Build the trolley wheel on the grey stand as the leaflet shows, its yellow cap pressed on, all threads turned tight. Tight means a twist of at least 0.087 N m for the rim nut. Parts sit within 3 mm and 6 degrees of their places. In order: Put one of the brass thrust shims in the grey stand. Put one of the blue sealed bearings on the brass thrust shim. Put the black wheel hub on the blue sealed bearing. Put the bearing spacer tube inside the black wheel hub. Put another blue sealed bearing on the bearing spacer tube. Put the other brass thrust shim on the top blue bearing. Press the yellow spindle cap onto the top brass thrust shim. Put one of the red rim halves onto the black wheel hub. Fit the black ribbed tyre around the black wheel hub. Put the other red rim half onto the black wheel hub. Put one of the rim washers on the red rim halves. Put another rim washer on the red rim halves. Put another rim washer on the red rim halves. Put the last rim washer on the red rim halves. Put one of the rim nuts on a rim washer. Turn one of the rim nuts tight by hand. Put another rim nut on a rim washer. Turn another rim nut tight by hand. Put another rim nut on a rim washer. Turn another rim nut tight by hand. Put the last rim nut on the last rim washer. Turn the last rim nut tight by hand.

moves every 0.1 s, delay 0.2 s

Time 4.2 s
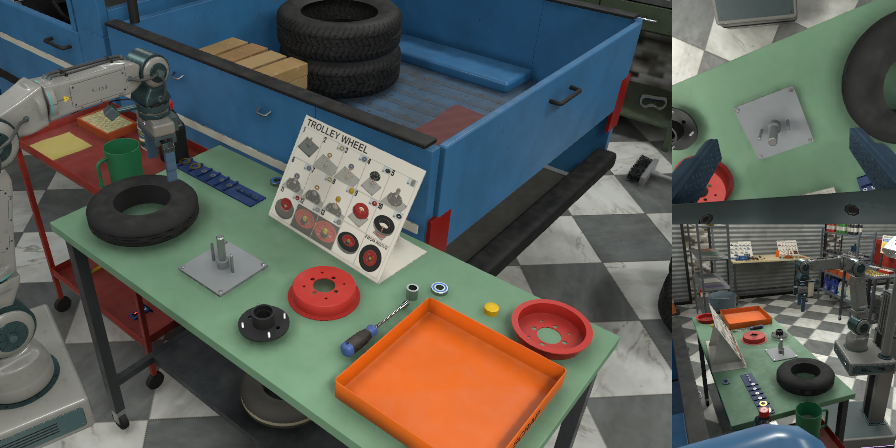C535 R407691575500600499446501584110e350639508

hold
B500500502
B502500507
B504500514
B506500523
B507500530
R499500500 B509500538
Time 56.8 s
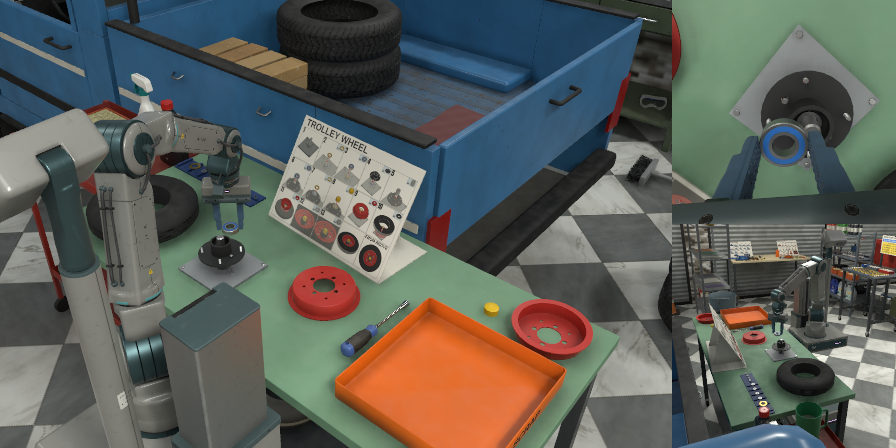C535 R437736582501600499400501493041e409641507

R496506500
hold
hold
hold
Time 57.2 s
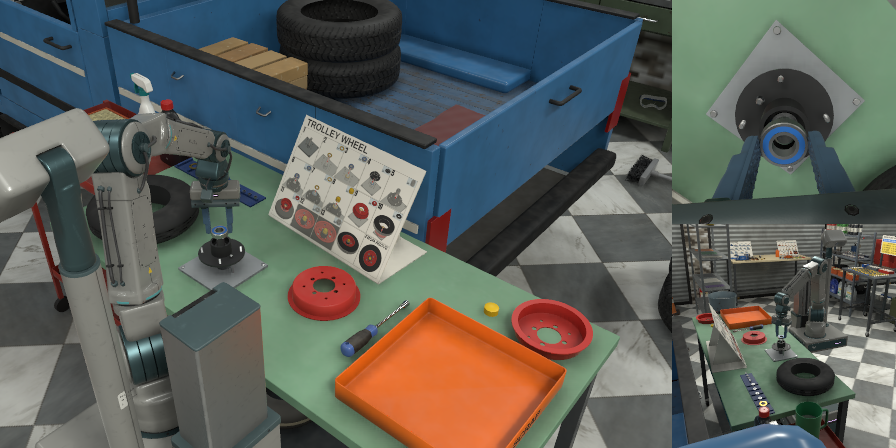C535 R434739583500600499400500493041e408642508

hold
R500503500
R500507500
R499510500
R500510500
R500510500
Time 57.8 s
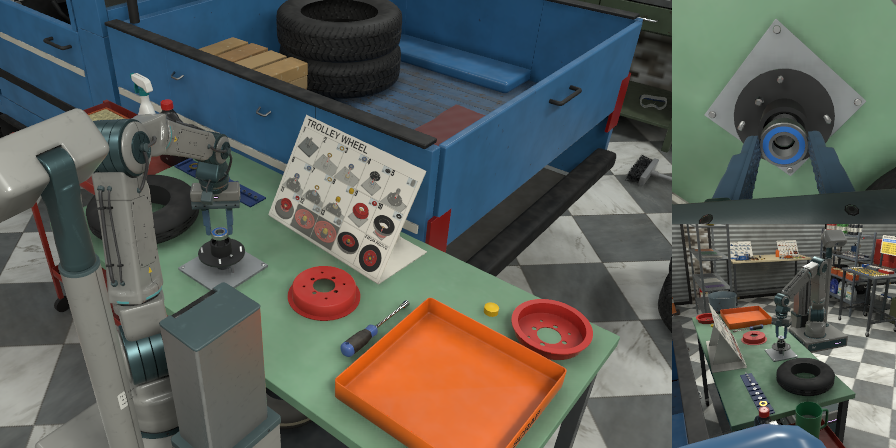C535 R434741583500600499400500493041e408642509

R500509500
R500508500
R500507500
hold
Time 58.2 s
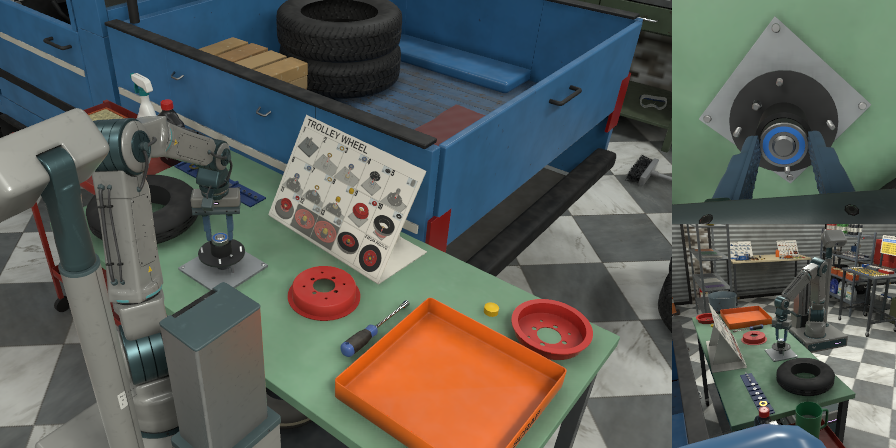C535 R434745583500600499400500493041e407643511

hold
hold
R500500500500500500511
hold
hold
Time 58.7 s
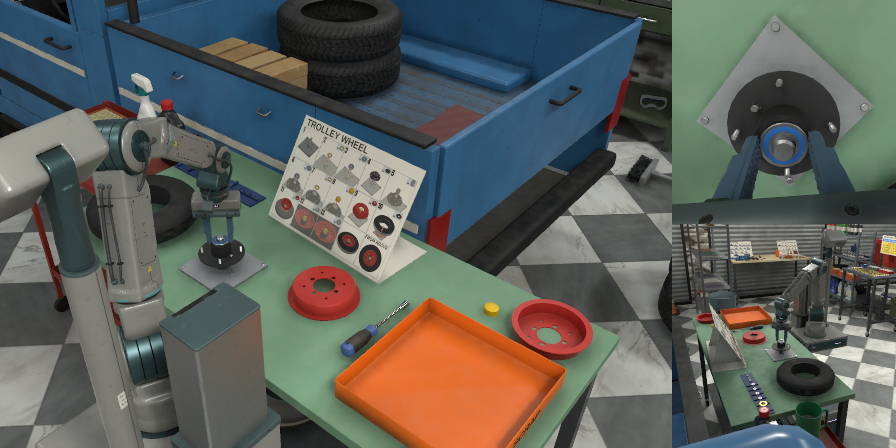C535 R434746583500600499400500493041e407643511

hold
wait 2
R500494500
R500486500
R500477500
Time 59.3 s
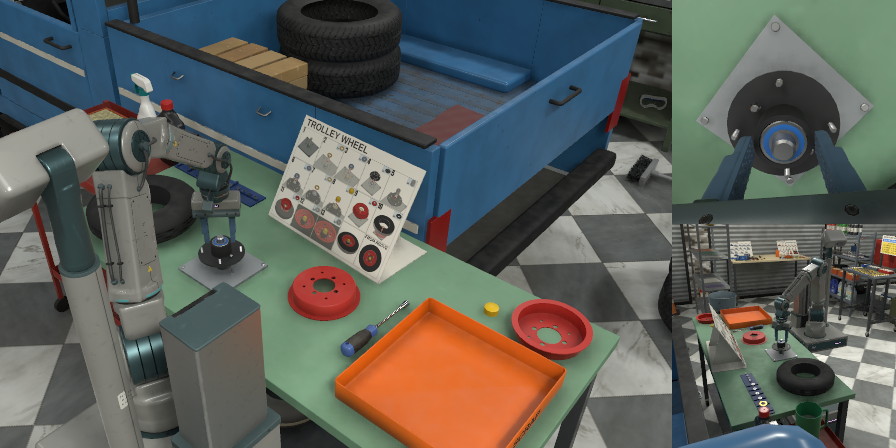C535 R434745583500600499400500493052e407643511

R500473500
R500477500
R500485500
R500493500
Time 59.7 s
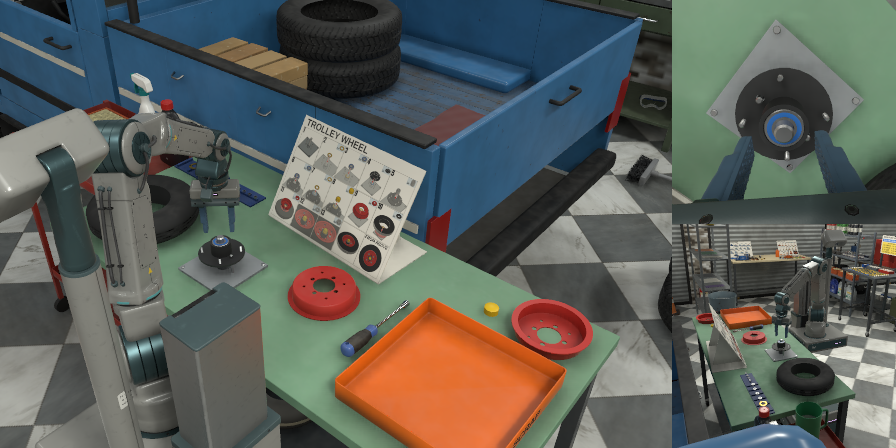C535 R434736583501600500400500493052e408641506

hold
hold
hold
B502500500
B509500500
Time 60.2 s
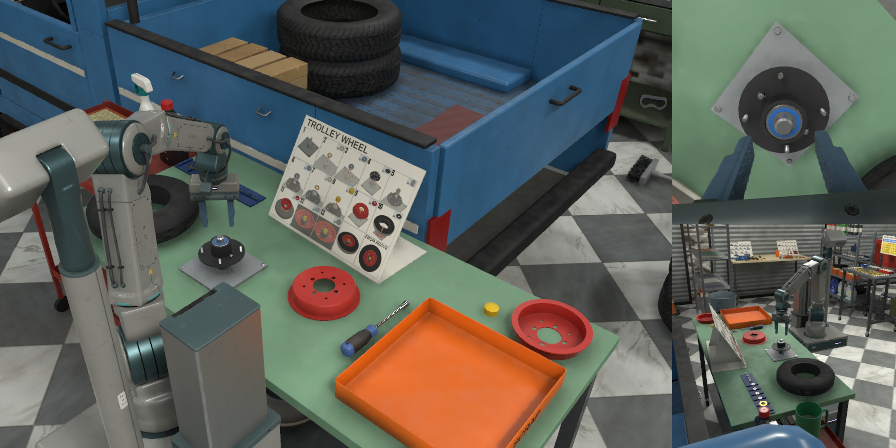C535 R434734583500600499400500493052e409641506

B520500499
B531500499
B541500498
B549500498
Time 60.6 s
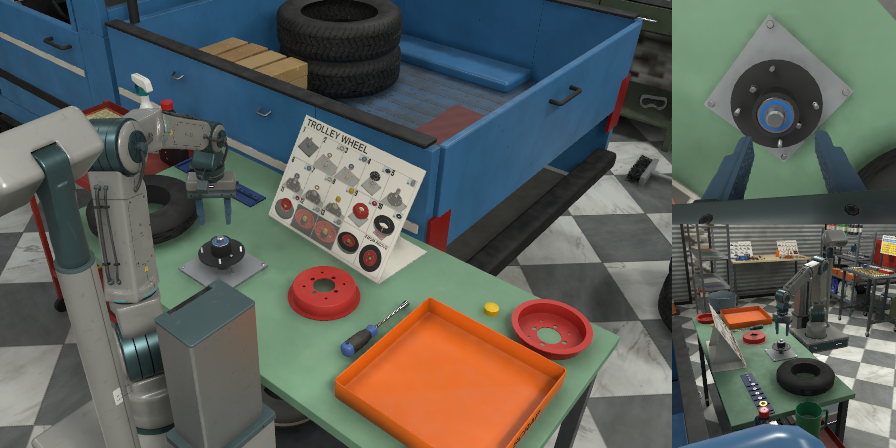C535 R429734587500600499400500493052e404641510

B557500497
B563500497
B568500497
B572500497
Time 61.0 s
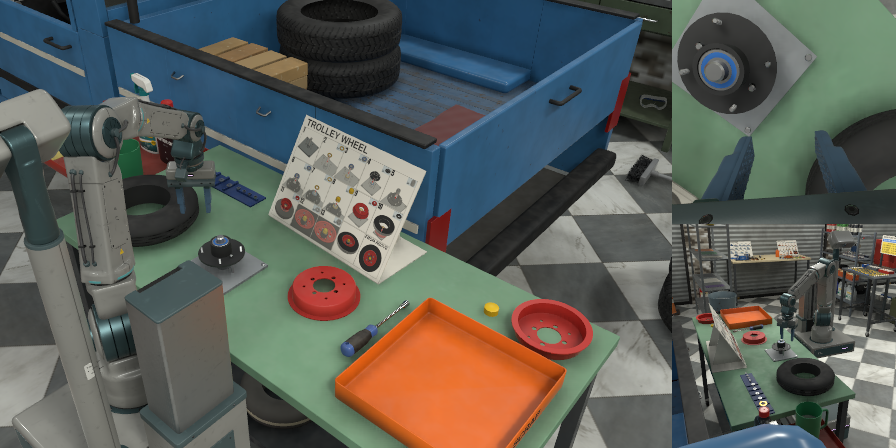C535 R413734602500600499400500493052e387641525

B573500497
B573500496
B571500496
B567499497
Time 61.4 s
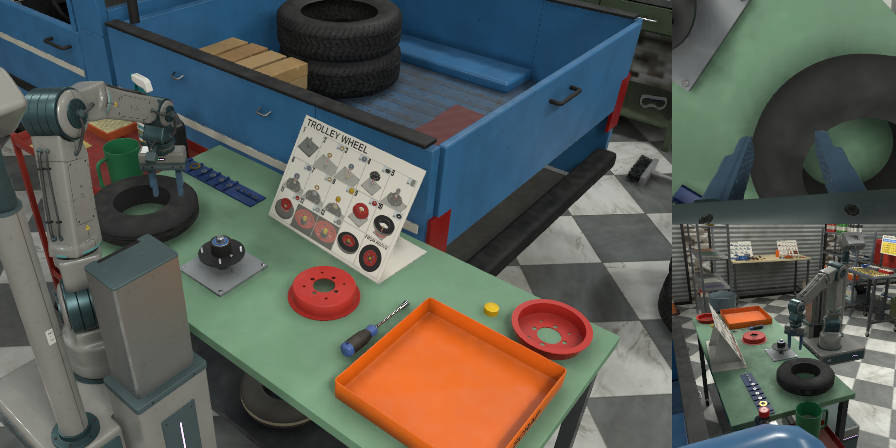C535 R389734623500600499400500494052e365641544

B562500498
B555500499
B547500500
B538500498
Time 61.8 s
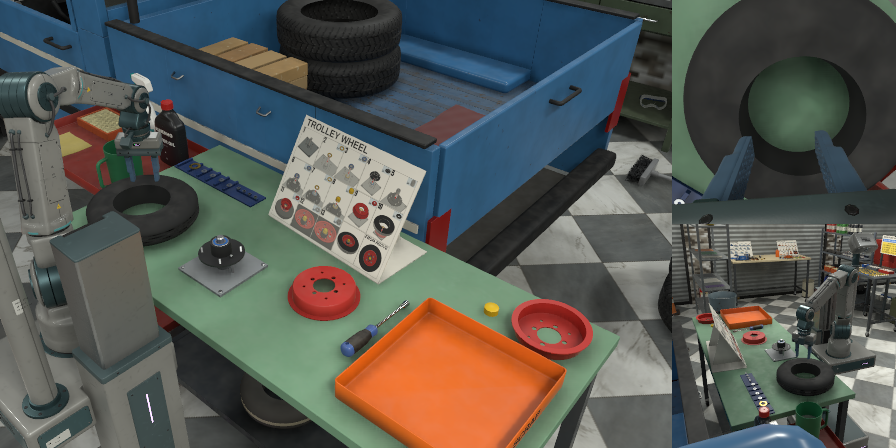C535 R373734638501600499400500495052e346641561

B528500499
B518500499
hold
hold
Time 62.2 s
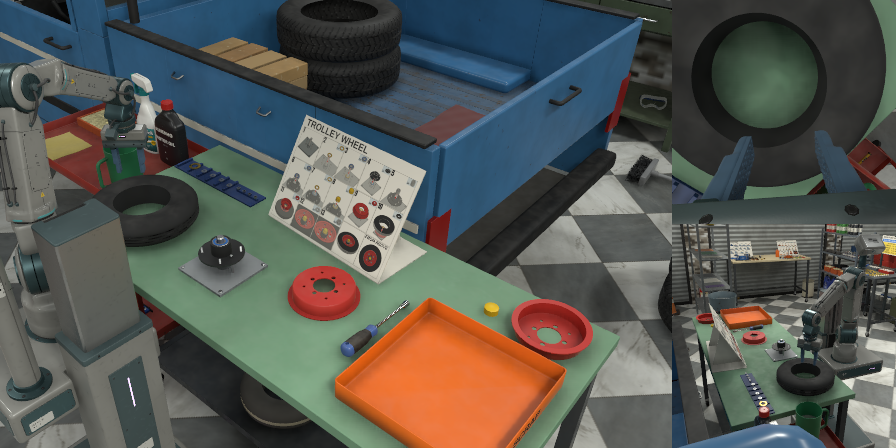C535 R364734647501600499400501495052e337641570

hold
hold
hold
hold
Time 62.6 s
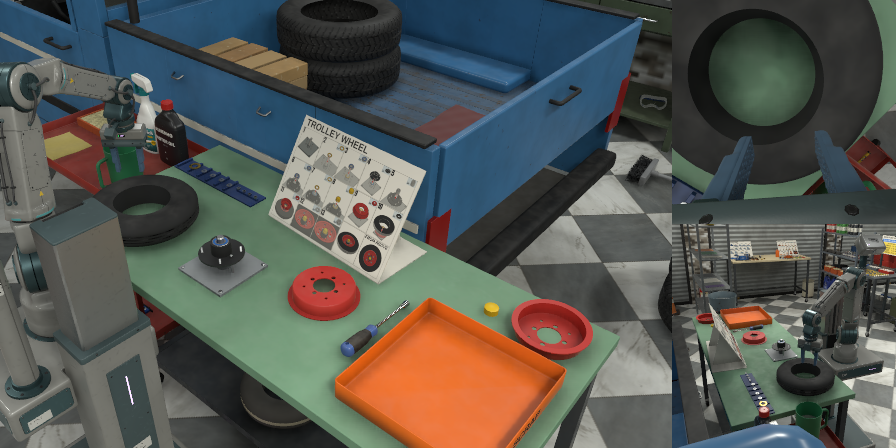C535 R364734646500600499400500495052e337641570

R501499501500500500493
R502495504
R506491511
R514491526500499500500
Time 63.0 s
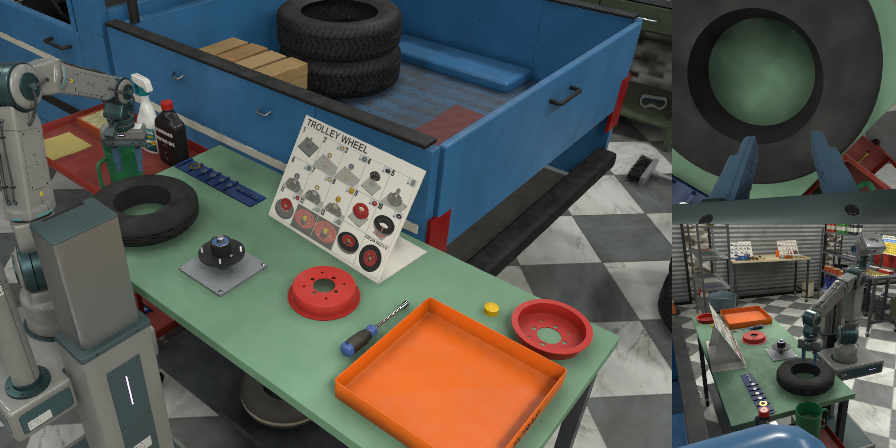C535 R364733647500600499400500495045e337641570

R522495542
R528502554500499500500
R531506559500499500500
R532509560
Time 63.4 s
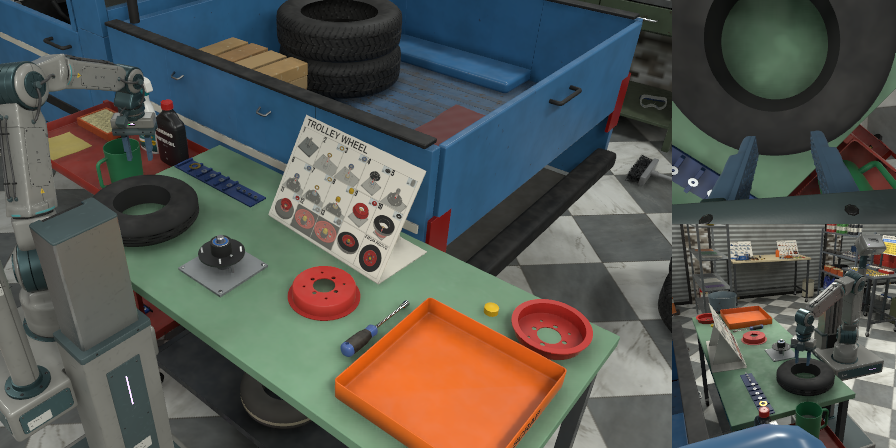C535 R372731662500600499400500494045e336648585

R532512560501499500500
R531517559501498500500
R530523556
R527532551
